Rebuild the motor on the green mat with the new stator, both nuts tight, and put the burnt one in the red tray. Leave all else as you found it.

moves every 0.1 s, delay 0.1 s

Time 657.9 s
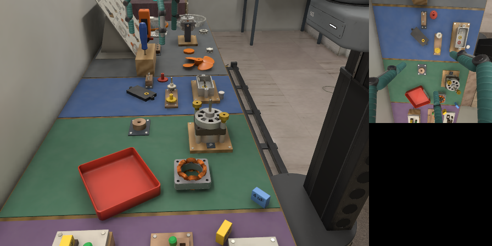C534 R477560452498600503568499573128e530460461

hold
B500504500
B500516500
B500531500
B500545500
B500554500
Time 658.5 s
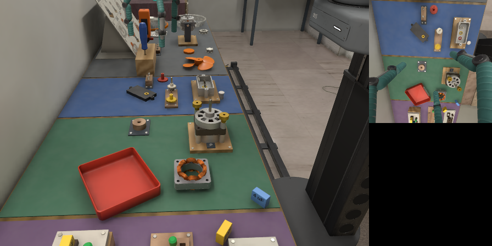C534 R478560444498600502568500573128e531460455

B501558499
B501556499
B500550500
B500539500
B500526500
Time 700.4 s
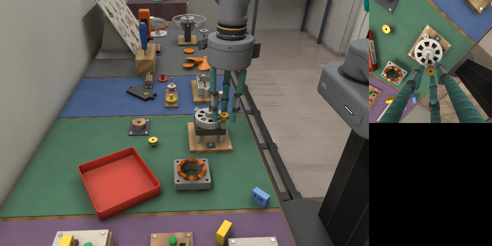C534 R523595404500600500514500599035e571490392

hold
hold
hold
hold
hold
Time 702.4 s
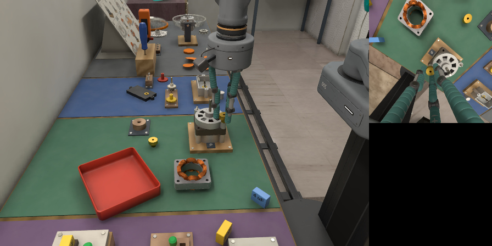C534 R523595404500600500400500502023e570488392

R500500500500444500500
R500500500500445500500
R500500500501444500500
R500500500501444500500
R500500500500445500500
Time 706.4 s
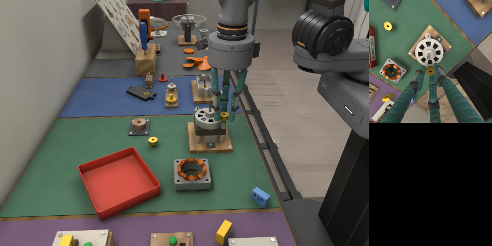C534 R523595404500600500510500600029e563479415

R500500499500554500500
R500500500500556500500
R500500501500556500500
R500500500500555500500
R500500499500556500500
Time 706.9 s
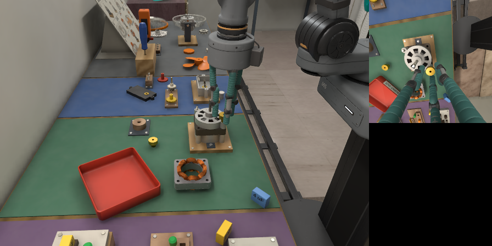C534 R523595404500600500587500550033e564479411

R500500500500555500500
R500500500500555500500
R500500500500555500500
R500500500500555500500
R500500500500556500500
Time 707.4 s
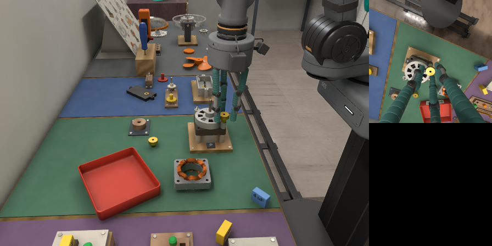C534 R523595404500600500592500460033e565480407

R500500500500556500500
R500500500500555500500
R500500500500555500500
R500500500500555500500
R500500500500555500500
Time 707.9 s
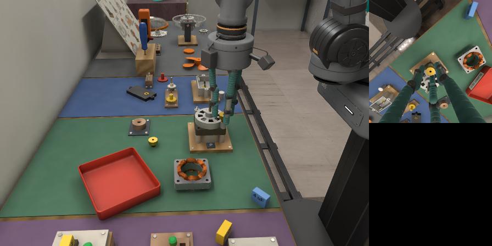C534 R523595404500600500511500401033e565480403

R500500500500556501500
R500500500500556501500
R500500500500555500500
R500500500500556500500
R500500500500555500500
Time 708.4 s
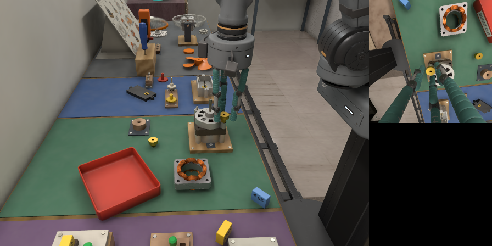C534 R523595404500600500414500449033e566481400

R500500500500555500500
R500500500500556500500
R500500500500555500500
R500500500500555500500
R500500500500556500500
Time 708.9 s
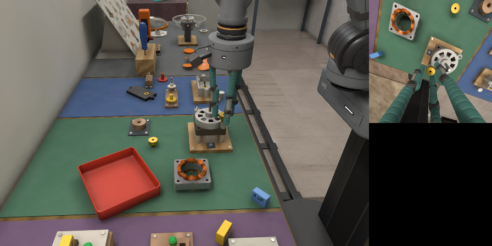C534 R523595404500600500408500539033e566482397

R500500500500556500500
R500500500500555500500
R500500500500552500486
R500500500500534500500
R500500500501510500500
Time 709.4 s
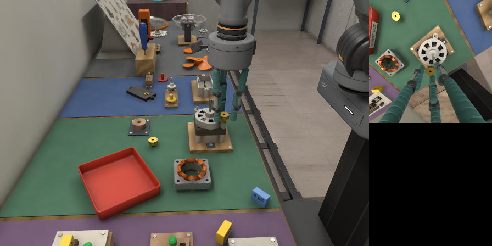C534 R523595404500600500495500600032e567483396

R500500500501479500500
R500500500500456500500
R500500500500446499500
R500500500500444500500
R500500500500445500500
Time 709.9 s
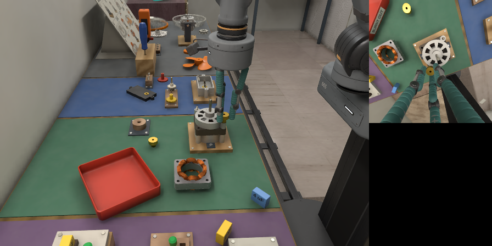C534 R523595404500600500455500589024e567482396

R500500500500444500500
R500500500500444500500e500500501
R500500500500445500500
R500500500500444500500
R500500500500444500500
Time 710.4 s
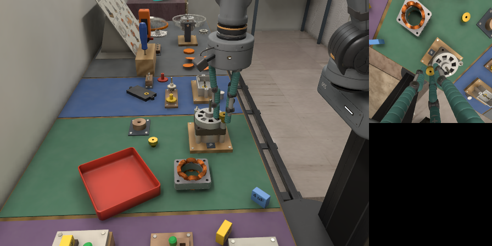C534 R523595404500600500400500506024e566482398

R500500500501445500500
R500500500501445500500
R500500500500444500500
R500500500500444500500
R500500500500444500500
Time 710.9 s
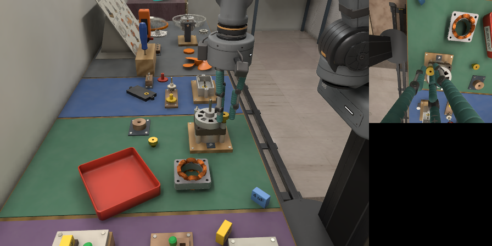C534 R523595404500600500445500417024e566481400

R500500500500445500500
R500500500500444500500
R500500500500445500500
R500500500501445500500
R500500500501445500500
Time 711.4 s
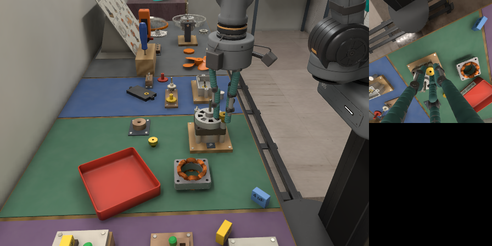C534 R523595404500600500544500410024e565480404

R500500500500444500500
R500500500500444500500
R500500500500444500500e499500504
R500500500500445500500
R500500500501445500500
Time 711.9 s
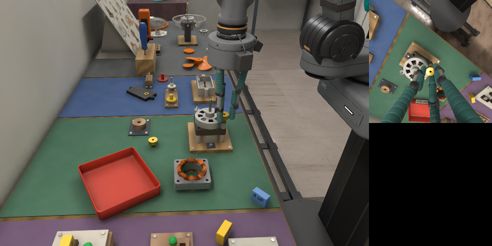C534 R523595404500600500600500493024e565480408

R500500500501444500500
R500499500500445500500
R500499500500444500500
R500498500500444500500
R500497500500448500500
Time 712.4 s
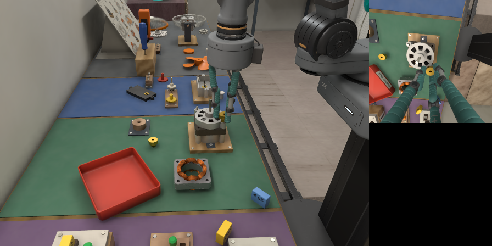C534 R523595404500600500556500583024e564480413

R500497500500468500500
hold
hold
R500497500500500500500
hold
R500498500500500501510
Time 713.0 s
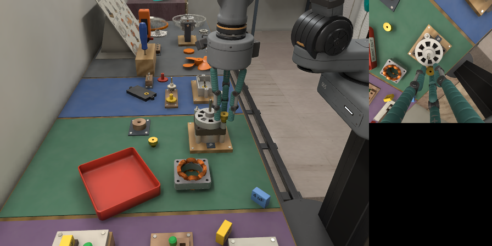C534 R523595404500600500510500599024e563480415

R500499500500501501508
R501501500500506500500e498500503
R501502500500524499500
R500501500500544499500
R501500499500554500500
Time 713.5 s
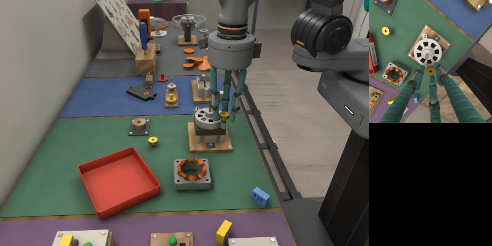C534 R523595404500600500526500597032e563479416

R500500500500556500500
R500500501500555500500
R500500500500555500500
R500500499500555500500
R500500500500556500500
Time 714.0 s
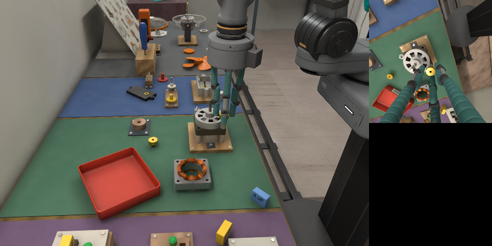C534 R523595404500600500592500539032e564479412

R500500500500555500500
R500500500500555500500e502501488
R500500500500555500500
R500500500500555500500
R500500501500555500500
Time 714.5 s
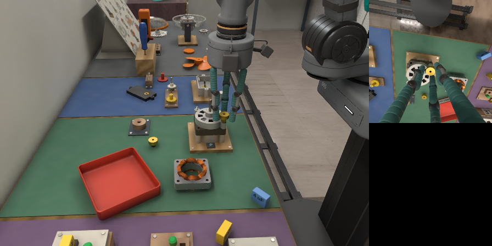C534 R523595404500600500573500432032e565480406

R500500500500556500500
R500500499500555500500
R500500500500555500500
R500500501500555500500
R500500500500555500500
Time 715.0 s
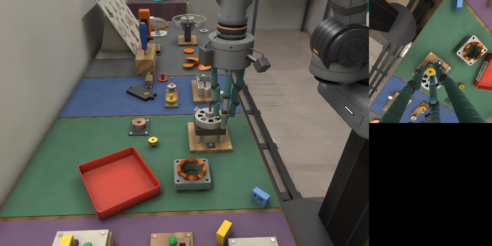C534 R523595404500600500489500401032e565480403

R500500500500555500500
R500500500500555500500
R500500500500555500500
R500499500500555500500
R500500500500555500500
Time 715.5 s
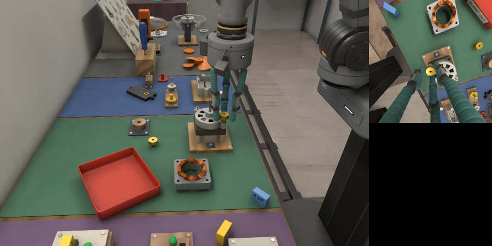C534 R523595404500600499405500469032e566481400

R500500500501556500500
R500500500501555500500
R500500500500554500500
R500500500500555500500
R500500500500555500500
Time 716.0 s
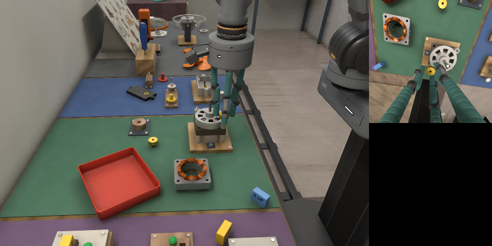C534 R523595404500600500425500566032e566482397

R500500499500555500500
R500500500500552500487
R500500500500533500500
R499500500500509500500
R500500500500480500500
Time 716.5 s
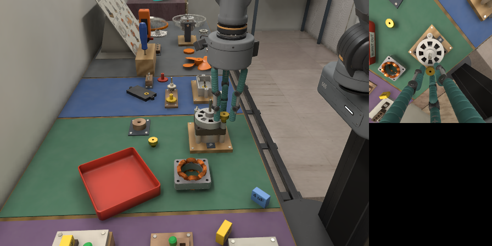C534 R523595404500600500505500600027e567483396

R500500500500456500500
R500500500500446500500
R500500500500444500494
R500500500500445500500
R500500500500444500500
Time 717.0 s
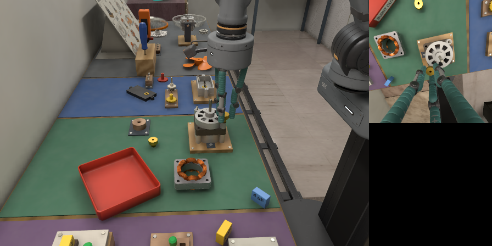C534 R523595404500600500446500584024e566482397

R500500500500444500500
R500500500500444500500
R500500500500444500500
R500500500500445500500
R500500500500445501500
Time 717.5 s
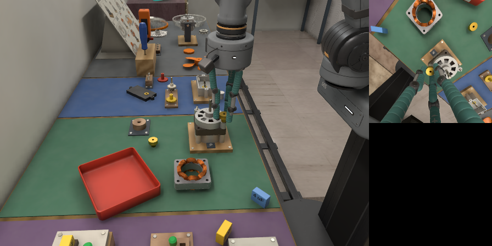C534 R523595404500600500400500496024e566481399

R500500500500444501500
R500500500500444500500
R500500500500445500500
R500500500500445500500e500500503
R500500500501445500500
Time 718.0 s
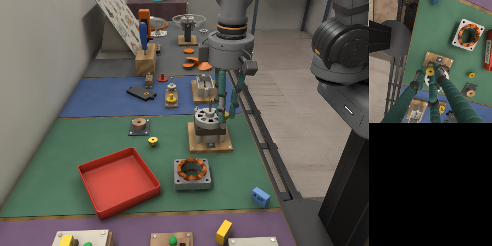C534 R523595404500600500454500411024e565480403

R500500500501444500500
R500500500500444500500
R500500500500445500500
R500500500500444500500
R500500500500444500500
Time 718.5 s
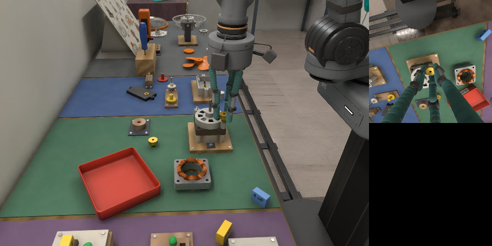C534 R523595404500600500553500415024e565480406

R500500500501444500500
R500500500501444500500
R500500500500445500500
R500500500500445500500
R500500500500445500500
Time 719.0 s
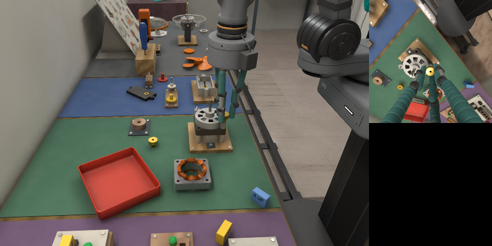C534 R523595404500600500600500504024e564480411

R500499500500444500500
R500499500501444500500
R500498500501445500500e500499505
R500497500500448500500
R500497500500467500500
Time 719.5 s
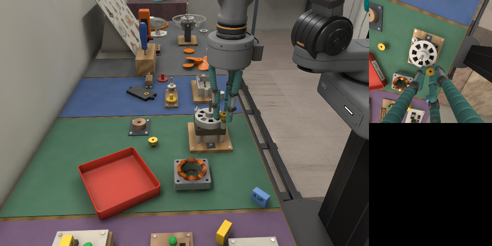C534 R523595404500600500538500592024e563480415

hold
hold
hold
R500499500500501500510e501500505
R500500500500506500508e499500506
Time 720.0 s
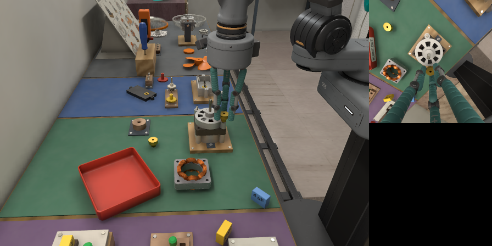C534 R523595404500600500510500599024e563480416

R500500500500524500500
R500501500500544500500
R501501499500554500500
R501500500500556500500
R501500500500556500500
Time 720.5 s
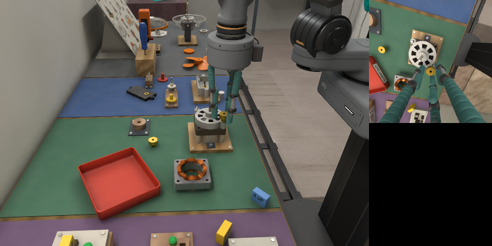C534 R523595404500600500553500585032e563480416

R500500500500555500500
R500500500500555500500
R500500500500555500500
R500500500500555500500
R500500500500556500500
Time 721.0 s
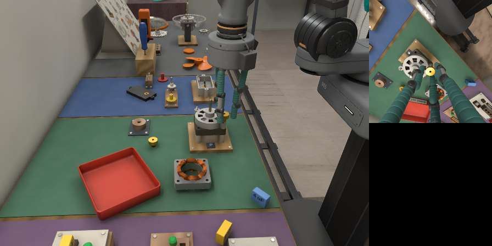C534 R523595404500600500599500488032e564479412

R500500500500555500500
R500500500500555500500
R500500500500555500500
R500500500500555500500
R500500500500555500500
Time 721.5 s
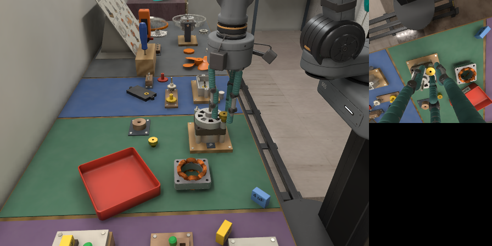C534 R523595404500600500539500408032e565480408

R500500500500555500500
R500500500500555500500
R500500500500555500500
R500500500500556500500
R500499500500555500500
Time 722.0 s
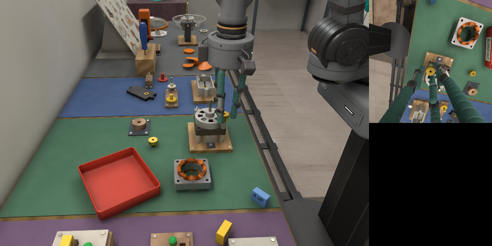C534 R523595404500600500441500419032e565480404

R500499500501555500500
R500500500501555500500
R500501499500555500500
R500500500500555500500
R500500500500555500500
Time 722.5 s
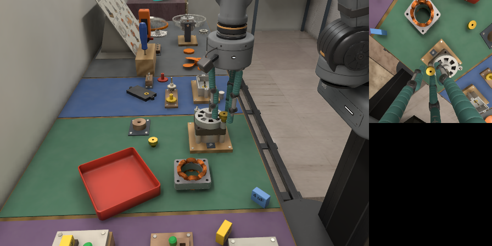C534 R523595404500600500400500510032e566481400

R500500500500555500500
R500500500500555500500
R500500500501555500500
R500500500501555500500
R500500500500552500486
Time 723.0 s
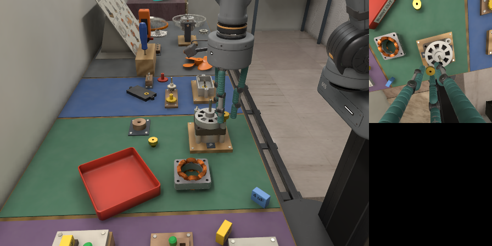C534 R523595404500600500457500591032e566482397

R500500500500533500500
R500500500500509500500
R500500500500480500500
R500500500500456500500
R500500500500446500500
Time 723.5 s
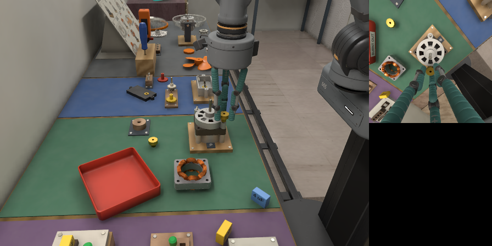C534 R523595404500600500501500600025e567482397

R500500500500444500500
R500500500500444500500
R500500500500444500500
R500500500500445500500
R500500500500445500500
